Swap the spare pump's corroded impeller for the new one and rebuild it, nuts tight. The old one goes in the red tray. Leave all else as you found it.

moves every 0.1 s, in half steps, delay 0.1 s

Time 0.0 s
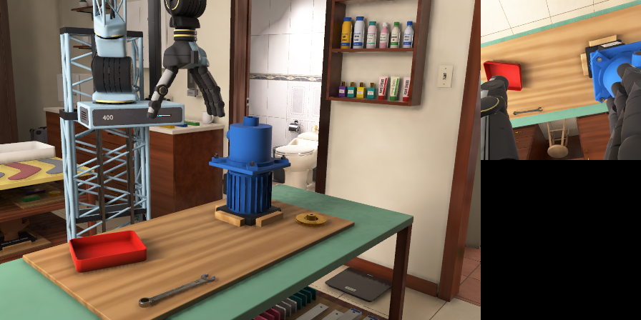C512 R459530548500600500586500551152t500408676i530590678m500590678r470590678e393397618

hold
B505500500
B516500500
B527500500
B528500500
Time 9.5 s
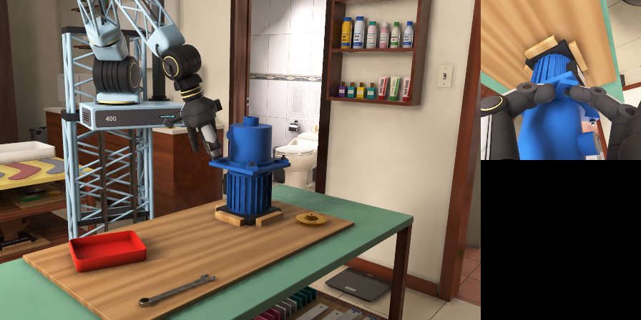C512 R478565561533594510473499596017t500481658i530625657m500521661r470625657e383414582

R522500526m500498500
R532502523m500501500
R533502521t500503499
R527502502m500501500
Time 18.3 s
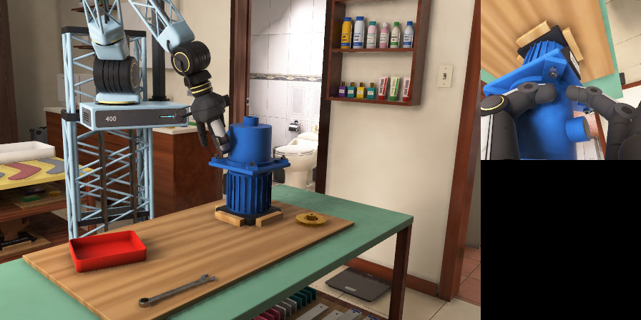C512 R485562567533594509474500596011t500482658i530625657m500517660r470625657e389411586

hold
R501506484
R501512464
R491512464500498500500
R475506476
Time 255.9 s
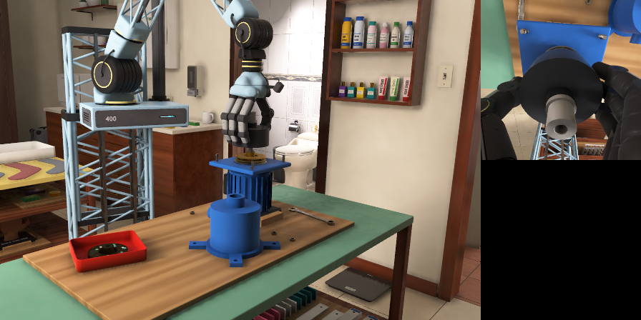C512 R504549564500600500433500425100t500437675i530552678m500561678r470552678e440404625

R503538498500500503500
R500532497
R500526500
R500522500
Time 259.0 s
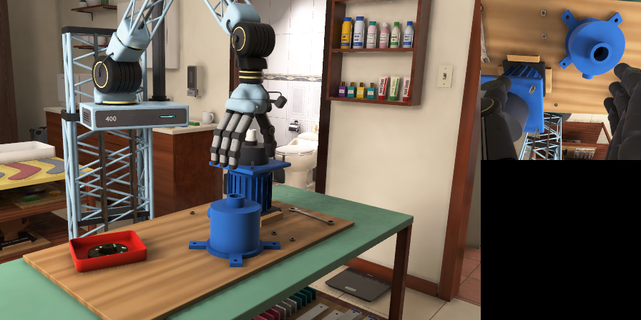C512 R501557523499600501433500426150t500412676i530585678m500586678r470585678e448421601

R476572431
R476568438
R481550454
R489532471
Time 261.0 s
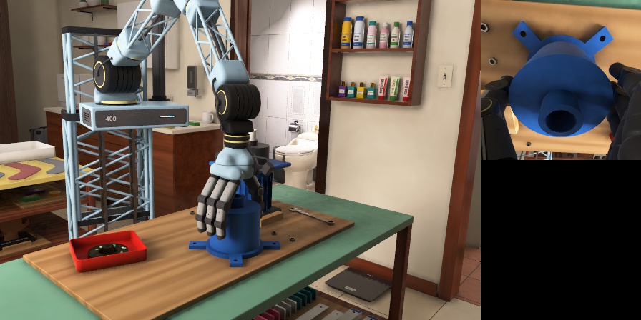C512 R494591504500600500433500426133t500422677i530578679m500578679r470579679e453443580

Rt500497498i500502499m500502499r500501499
Rt500501498i500498499m500498499r500498499
Rt500503499i500496500m500497500r500496500
Rt500504500m500496500r500495500
Rt500504500i500495500m500495500r500495500
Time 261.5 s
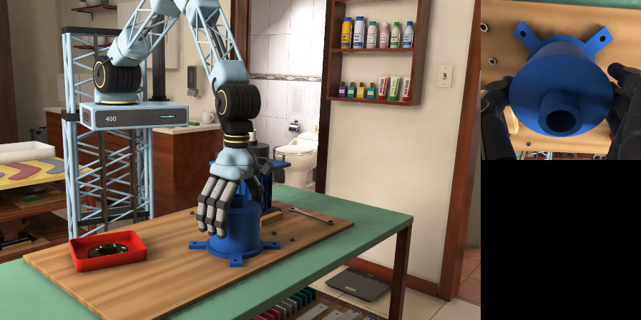C512 R494591504500600500433500426129t500423676i530575678m500576678r470575678e453443580

Rr500495500
Ri500496500m500496500r500495500
Rt500502500i500495500m500495500r500495500
Rt500503500i500495500m500495500r500495500
Rt500503500i500495500m500495500r500495500
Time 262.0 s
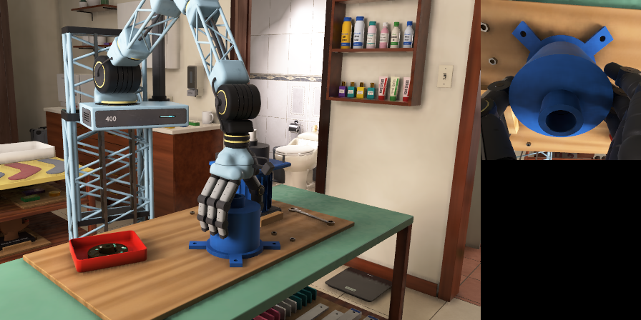C512 R494591504500600500433500426121t500426676i530570678m500570678r470568678e453443580

Rt500504500i500495500m500501500r500495500
Rt500499500i500495500r500495500
Ri500495500r500495500
Ri500495500r500499500
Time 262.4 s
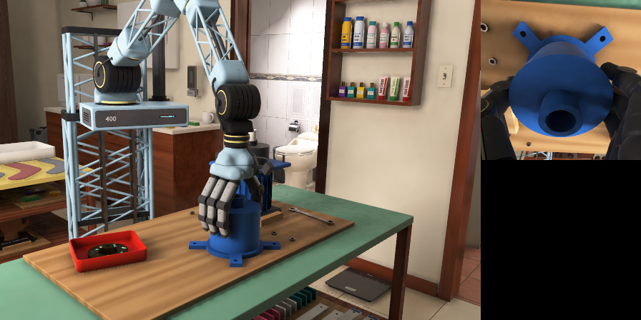C512 R494591504500600500433500426118t500428676i530564678m500570678r470563678e453443580

Ri500495500
Ri500495500
Rt500515501m500494501r500493501
Rt500528500i500489500m500487501r500486500
Rt500538498i500483500m500481501r500481500
R500498500i500482500r500480500
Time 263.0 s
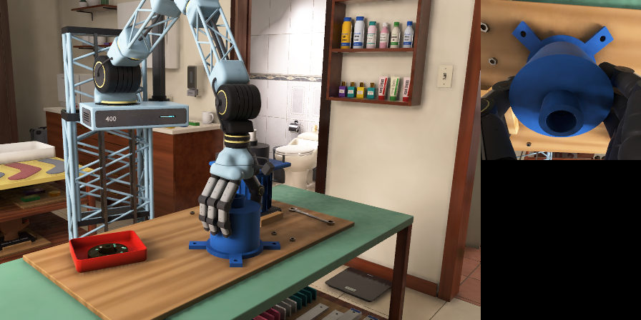C512 R494591504500600500433500426114t500431676i530561678m500569678r470562678e453443580

R497494500t500535498i500480499m500480501r500479499
R497486500
R500470500
R500450500
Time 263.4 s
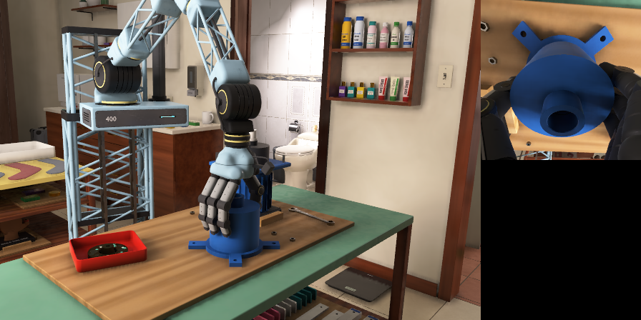C512 R494590504500600500433500426113t500432676i530561678m500569678r470562678e453443580

R498428507
R494406512
R491394522
R489390528
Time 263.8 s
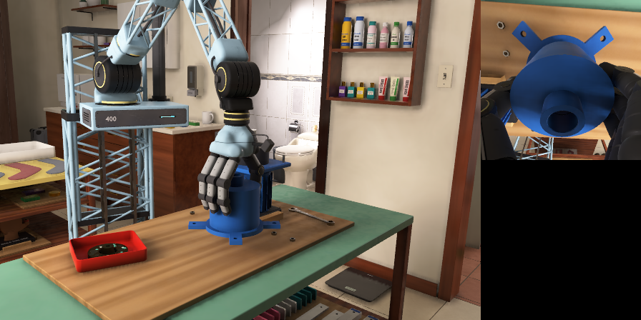C512 R493575506500600500433500426113t500433676i530561678m500569678r470562678e450435585

R488390531e463434545
R488388531
R487388532
R488392534
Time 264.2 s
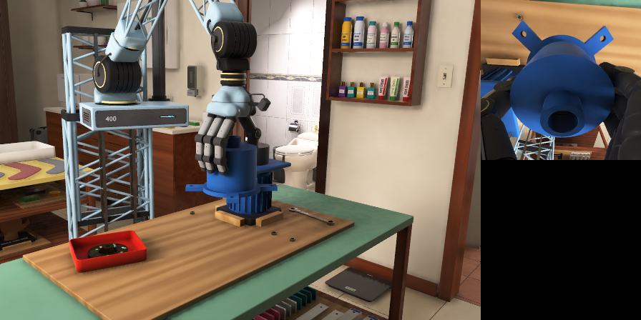C512 R491554512501600499433500426113t500433676i530561678m500569678r470562678e443421595

R494398539
R498408544
R502418553
R510428560
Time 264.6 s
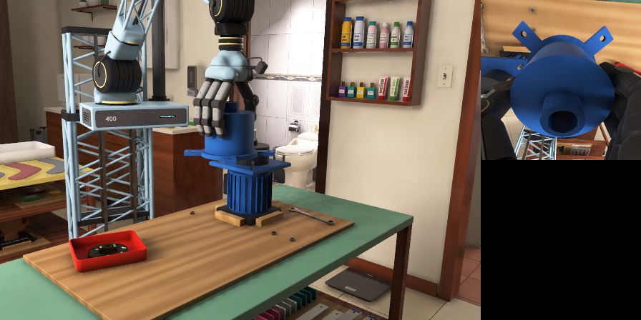C512 R490534520500600499433500426113t500432676i530561678m500569678r470562678e436410606

R517442570
R523452578
R527464587
R532472593
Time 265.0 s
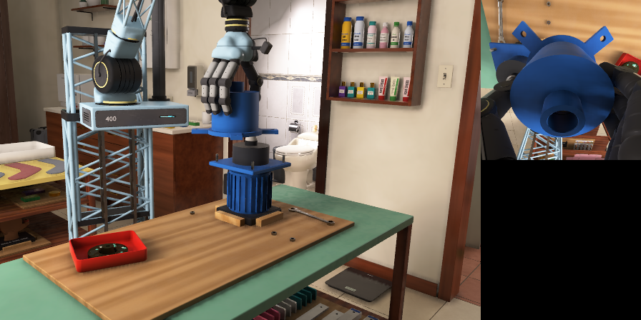C512 R494524535500600499433500426113t500432676i530561678m500569678r470562678e431403617

R536480598
R538484599
R535484594
R528482581
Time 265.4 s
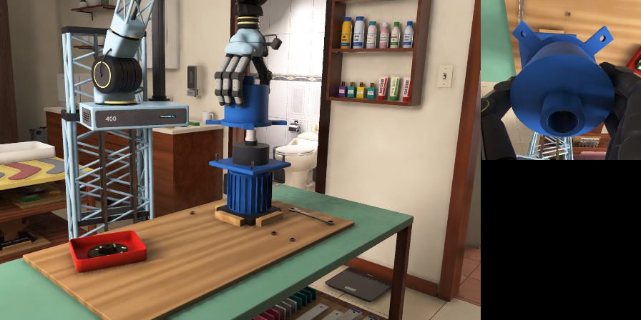C512 R501521555500600499433500426113t500432676i530561678m500569678r470562678e429398628

R514486549
hold
hold
hold
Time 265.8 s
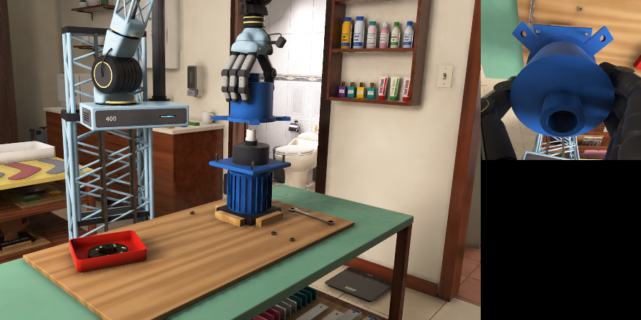C512 R504520564500600499433500426113t500433676i530561678m500569678r470562678e427396633

R500498500
R502502499501500502500
R503510498
R503518498502502503500
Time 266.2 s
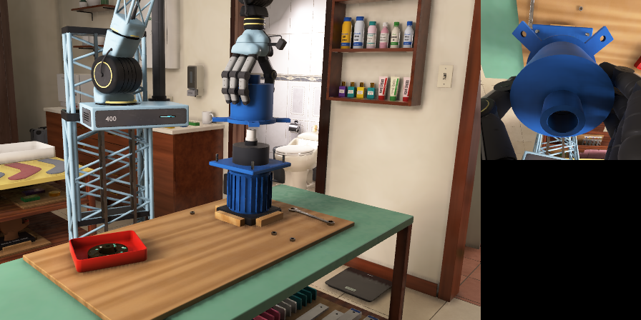C512 R505521564499600500433500426113t500433676i530561678m500569678r470562678e428397632

R502530499
R502542499
R500550500
R498550501498500501500
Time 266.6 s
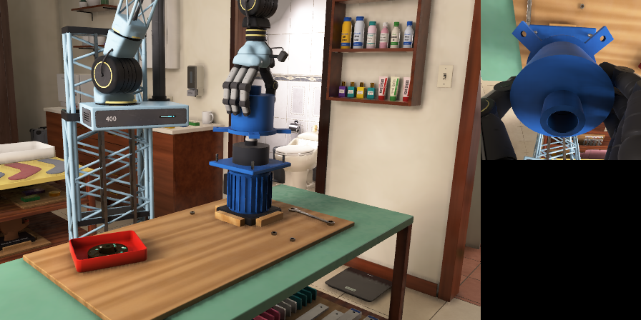C512 R505529563498600501432500427113t500432676i530561678m500569678r470562678e432399630

R498546501
R500540500
R498534501
R498528501
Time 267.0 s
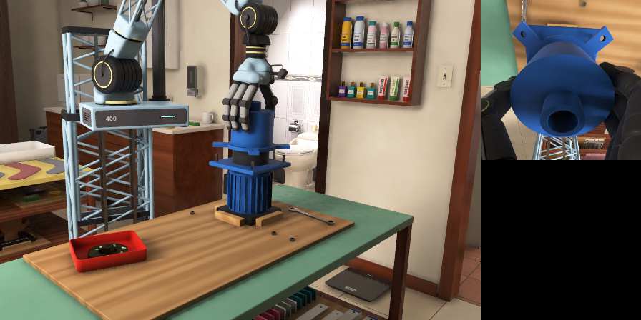C512 R505540563498600501432499427113t500432676i530561678m500569678r470562678e437402627

R498522501
R498518501
R497516500
R499524498
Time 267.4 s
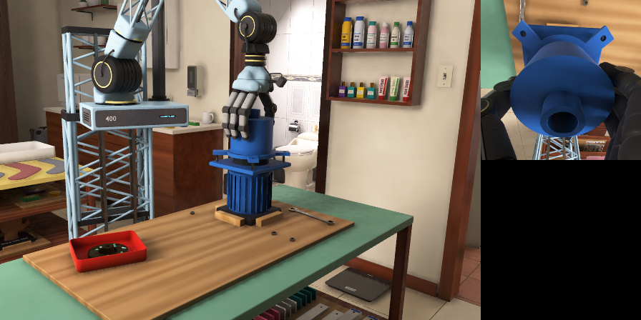C512 R505545564499600500432499427113t500432676i530560678m500569678r470562678e439404625

R500530500
R500536500i500482500m500481501r500480500
hold
R498532501
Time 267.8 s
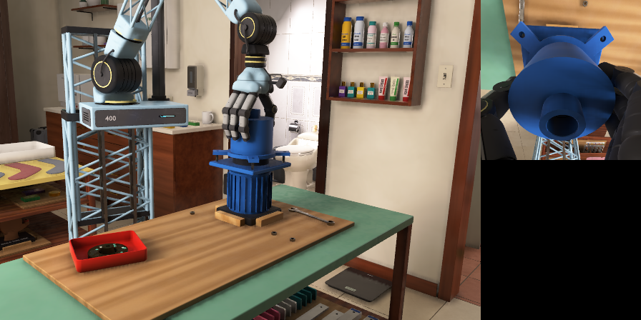C512 R505546563498600500432498427113t500432675i530559677m500568678r470562677e440404625

hold
hold
hold
R500498500t500528500i500489500r500487500
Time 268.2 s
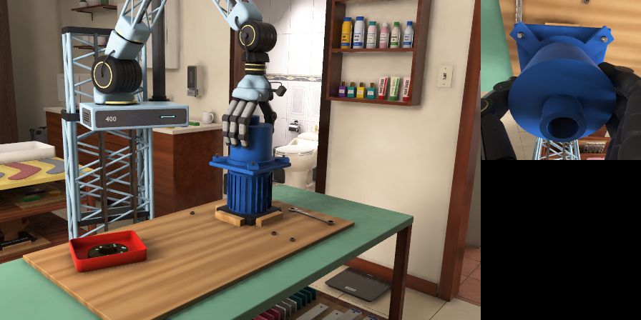C512 R505550564498600500432499427113t500432675i530560678m500569678r470562678e442406624

Rt500522502i500495502m500487502r500493502
Rt500503505i500523501m500499503r500518501
Rt500483503i500550489m500509503r500542493
Rt500476500i500552485m500519500r500551485
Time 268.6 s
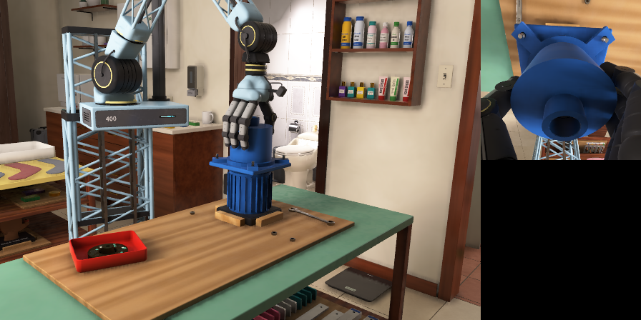C512 R505551564498600500432499427116t500433678i530570680m500572679r470570680e442406624

Rt500480498i500538483m500517498r500537485
Rt500487497i500523485m500512497r500520487
Rr500512491
Rr500510492
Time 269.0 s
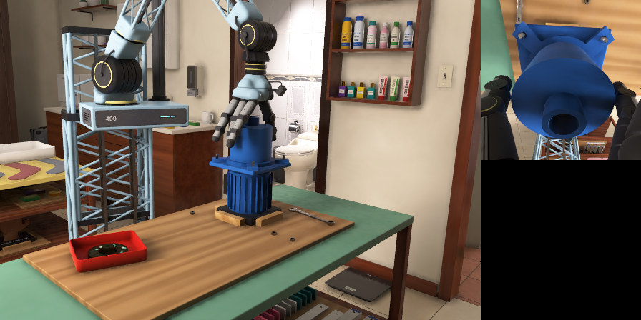C512 R505550564498600500432499427152t500411677i530620661m500589678r470616664e442406624

R499496498t500498499r500507494
R500482500i500501499
R500460500
R500432500t500499500
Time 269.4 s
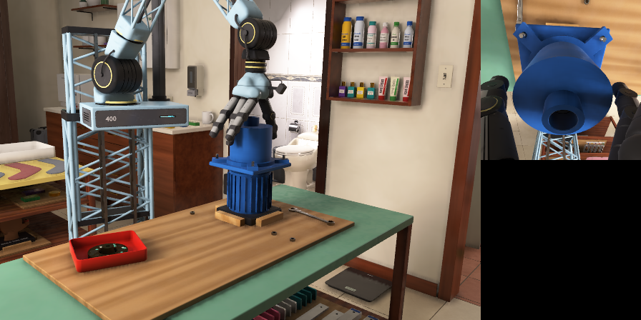C512 R505548564498600500432499427152t500408676i530624657m500591678r470624657e441405624

R499414498
R499422498
R500446500
R500474500
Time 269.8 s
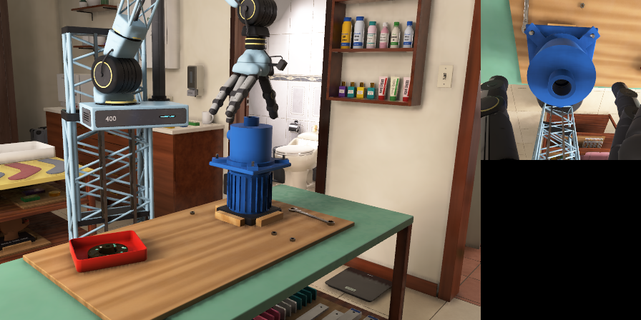C512 R505532563498600500432499427152t500407676i530624657m500591678r470624657e435400629

R500490500
hold
hold
R504500489t500502500m500498500
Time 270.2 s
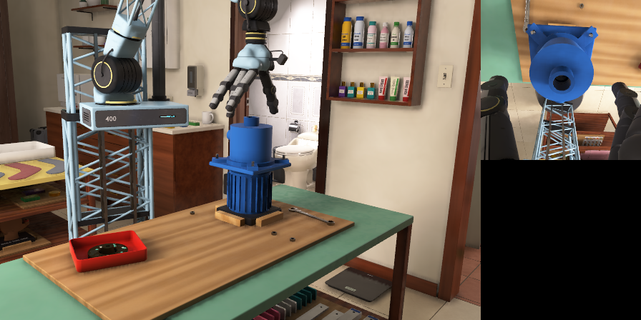C512 R505530563498600500432499427152t500407676i530624657m500591678r470624657e433400630

R508500477t500505500m500494500
R509500471500502500500t500508500m500491500
R509498471t500510499m500490500
R509500468500504500500t500510499m500489500
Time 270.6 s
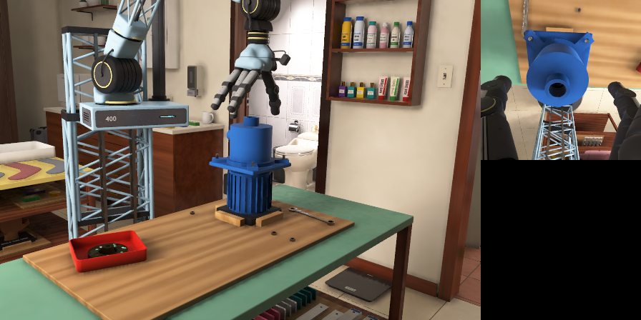C512 R507530559498600501431499427146t500413676i530624657m500583678r470624657e435401628

R511506464501506502500t500509500m500489500
R511510462501508502500t500508500m500489500
R511512462498508501500t500507500m500489500
R511512462498508501500t500506500m500489500
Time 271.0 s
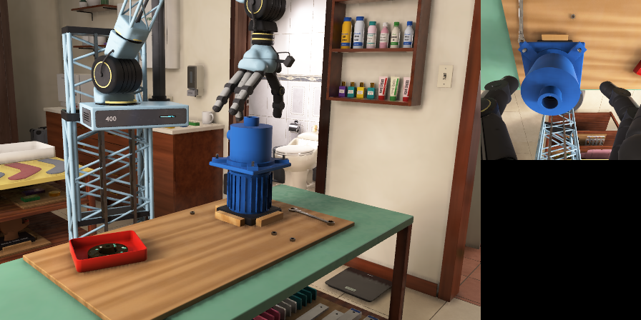C512 R509531552497600501428499430122t500424676i530624657m500570678r470624657e439404623

R514516462500510503500t500507500m500488500
R514518462501510502500t500508500m500488500
R512520466501510502500t500508499m500488500
R511518467498510501500t500509499m500488499
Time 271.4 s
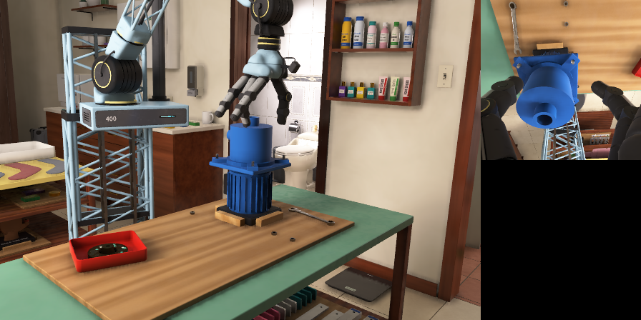C512 R511535544495600502424498435101t500432676i530624657m500556678r470624657e445409618

R511520467498510501500t500509500m500488494
R512524469500510503500t500509500m500488489
R511526472501510502500t500510500m500489485
R512528476501510502500t500510500m500490487
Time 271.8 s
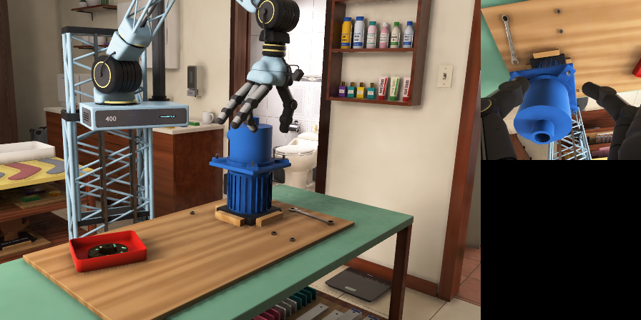C512 R514539537493600502419496441076t500441676i530624657m500540670r470624657e450415613

R510528477501510502500t500510499m500490492
R510530477500510503500t500510494m500490497
R512532476500510503500t500511489m500494499
R511534482501510502500t500511485m500495500
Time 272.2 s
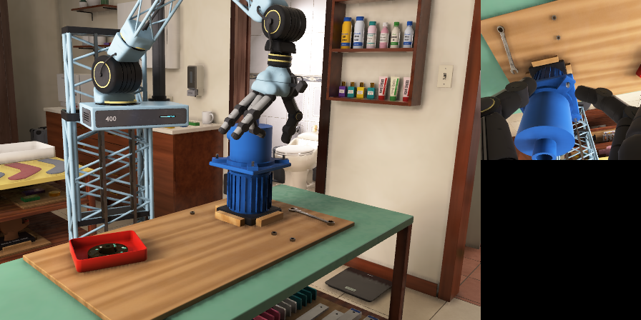C512 R516546532492600503415495447052t500453673i530624657m500528660r470624657e455421609

R511536482500510500500t500510486m500495500
R510536483498510501500t500510491
R511536484500512503500t500508496
R512538486501512502500t500507500
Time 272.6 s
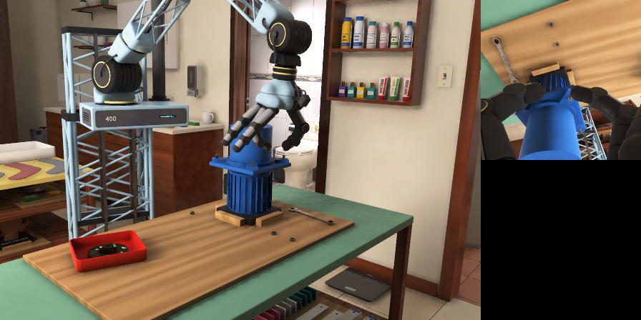C512 R518553528491599504411494454033t500466657i530624657m500523660r470624657e460427605

R510542487501512502500t500506501
R509542488501510502500t500506501
R510544490501510502500t500503499i500499501m500496498r500499501
R510544490501512502500t500501500i500501500m500499500r500501500
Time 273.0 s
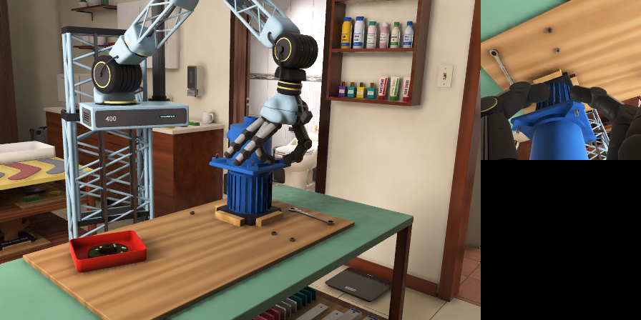C512 R521562526490599507408493461026t500473658i530624657m500522660r470624657e464435601

R510542490501512502500t500502500
R510542490501512502500t500503499i500498502m500496499r500498502
R509542488501512502500t500502500i500499500m500501501r500499501
R509544488501512502500
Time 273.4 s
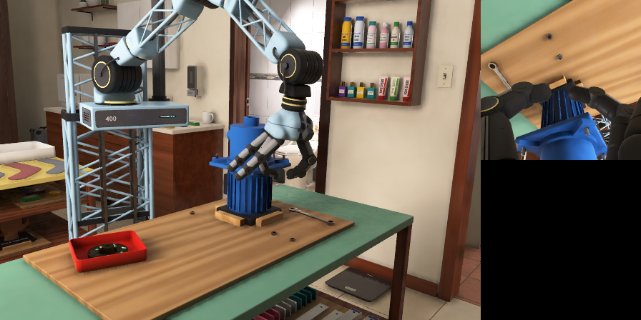C512 R523571524489599509405492469021t500475658i530624658m500519659r470624657e469442598

R509542488501510502500i500502498m500503501r500501499
R512542489501510502500i500505496
R510544490501512502500i500505496
R510544490501512502500
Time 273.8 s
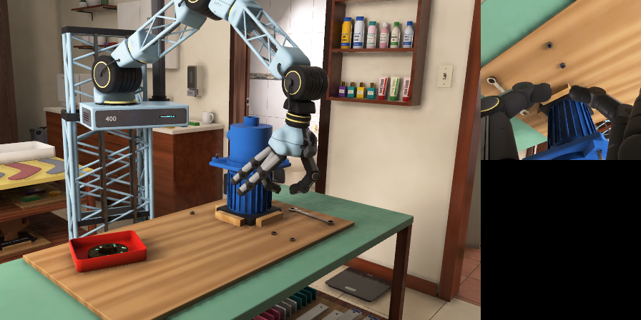C512 R525580522488599511403491477023t500476658i530623659m500522660r470625657e472451594

R510542490501512502500
R510540490501510502500
R510540490501510502500
R508538491501510502500
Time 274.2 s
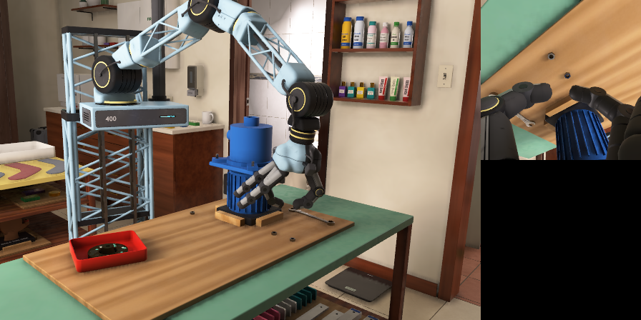C512 R527589520487598513402489485023t500476658i530624658m500522660r470625657e475460591

R508538491500510500500
R508534491500510500500
R507530492500508500500
R505522494500506500500
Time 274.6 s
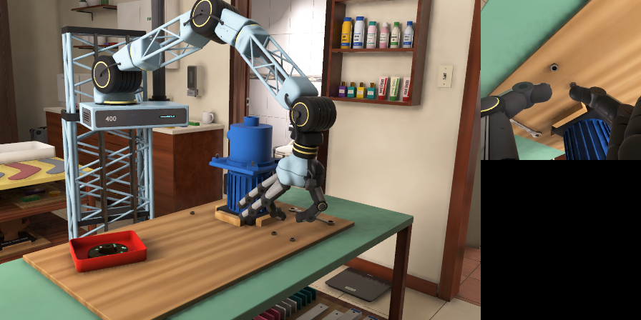C512 R529596518487598515401488492023t500476658i530623658m500522660r470625657e477468588

R503516498500504500500
R503512498500504500500
R502512496
R500508497501502502500
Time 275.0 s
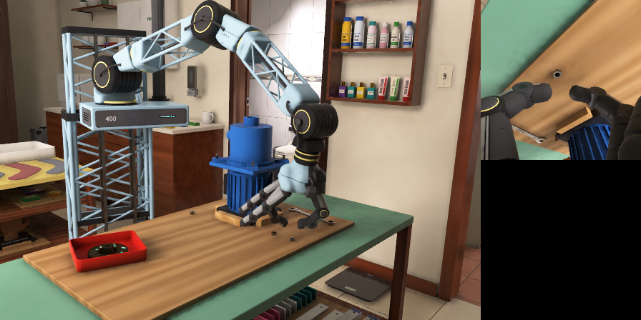C512 R530600517487598515401488495023t500476658i530623658m500522660r470625657e478472587

hold
hold
hold
R500508497499500498500
R500518497
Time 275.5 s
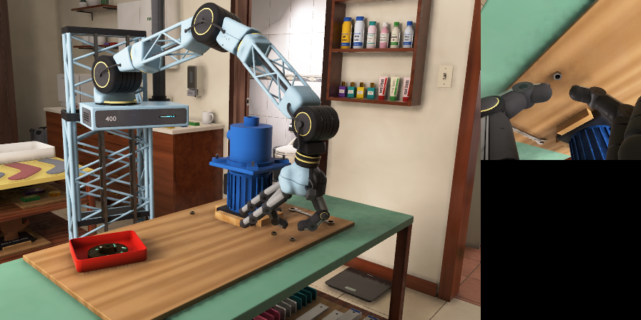C512 R530600517487598516401487496023t500476658i530623658m500522660r470625657e478474586

R500528497
R500532497
R500528497
R500520500
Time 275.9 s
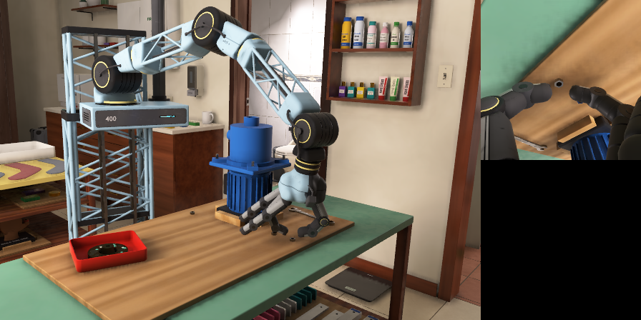C512 R530606516487598515401488496023t500476658i530623658m500522660r470625657e479478585

R500510500
hold
hold
Rt500503501m500496500
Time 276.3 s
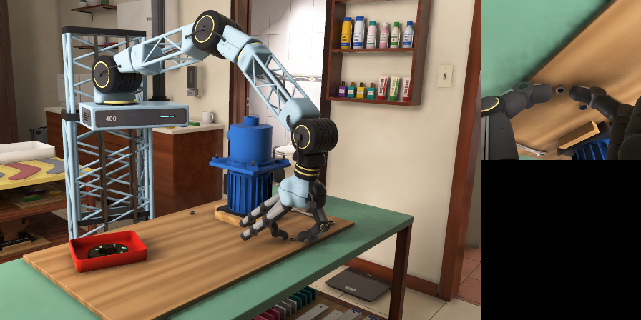C512 R530608516488598515401488496022t500476657i530623658m500522660r470625657e479479585

R498502501500500500500t500504501m500495500
Rm500495500
Rt500504501m500495500
Rm500495500
Rt500503500m500495500
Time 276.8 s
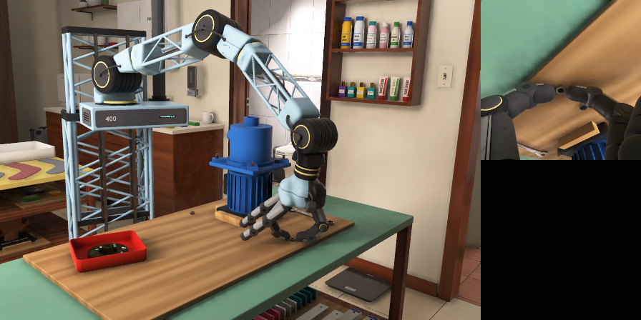C512 R530608516488598515401489496013t500480657i530623658m500517660r470625657e479479585

Rt500503500m500495500
Rt500504500m500495500
Rt500499500m500499499
Rt500501499i500499500m500496498r500497503
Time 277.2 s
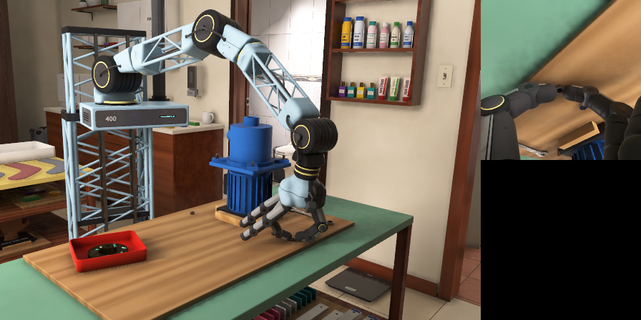C512 R530608516488598515401488496006t500483658i530623658m500512661r470625657e479479585

R498504501i500495504m500495496r500493506
Rt500503499i500493506m500495498
R498500501i500494505m500495498r500493506
R498496501i500496503r500492506
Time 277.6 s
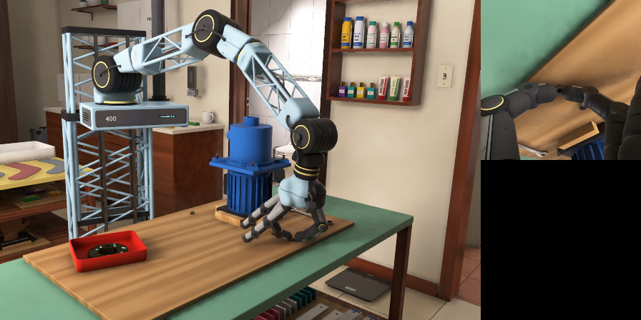C512 R530608516488598515401488496006t500482657i530616664m500512659r470620661e479479585

R500488500i500497502r500492506
R500478500
R493464500500496500500t500503498i500498501r500494504
R481448502500492500500t500502499i500498501m500497499r500496502
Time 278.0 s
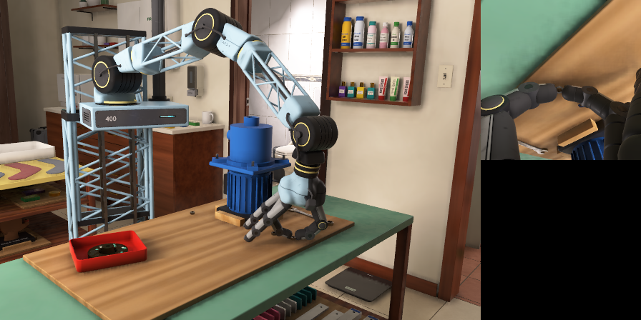C512 R530606516488598515401488496005t500482658i530612668m500511660r470612668e479477585

R470430510500490500500m500498499r500499500
R462414523500490500500
R457404537500492500500i500499500r500501499
R457400542501494502500r500501499
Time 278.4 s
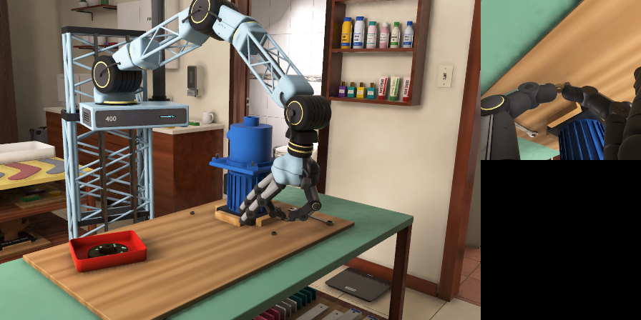C512 R524592518487598514401489490005t500483658i530610669m500511660r470609669e475463589

R457400542501494502500m500497499e461400539
R457400542501492502500t500503498m500496498r500500501
R455404543501494502500i500499501r500498501
R454410549501494502500i500496502m500495498r500495503
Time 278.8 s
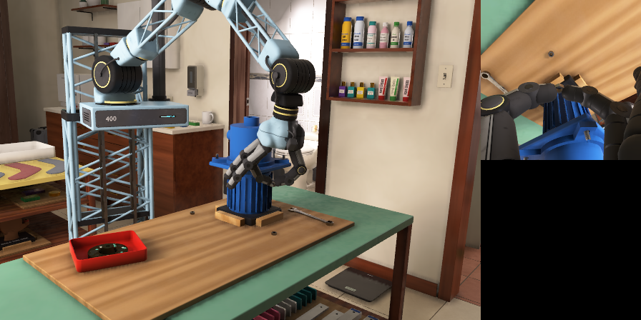C512 R516572527487598513402489485005t500483658i530609669m500511660r470610668e467441598

R457432549t500504498i500494503r500497502
R460460547i500494503r500495503
R471486534502498503500i500496503r500495503
R486498515t500503499i500498502r500497502
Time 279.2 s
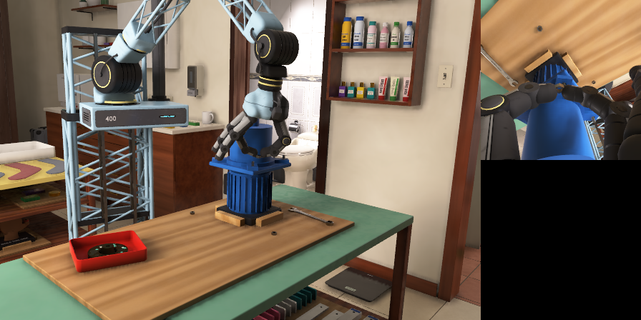C512 R507557537487598513402489482005t500483658i530603671m500512661r470606671e459426607

R497500502501500502500i500500501m500496498r500499500
Rt500502499i500503498r500503498
R500500500i500505497r500505497
R500502500i500506496r500506496
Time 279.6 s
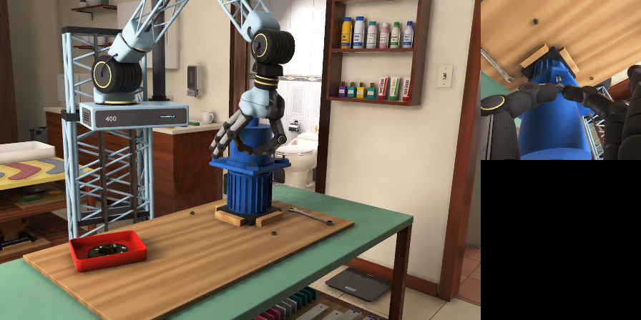C512 R505557539486598513402488482005t500483658i530603673m500512661r470603673e459424608

R500504500i500505497r500505497
R498508501
R497512502
R497516502
